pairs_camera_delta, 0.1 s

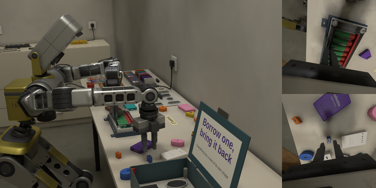R 32 198 1255, 3 95 30, 86 -17 47, 28. L -127 101 1608, 2 95 30, 97 -10 23, 5. Base. Camera 1430, -3 -95 -30

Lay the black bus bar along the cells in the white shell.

R: position x=+0 y=+0 z=+0 | L: position x=+0 y=+0 z=+0 rotation rx=+0.4 ry=+0.5 rz=+0.1 grip=+15
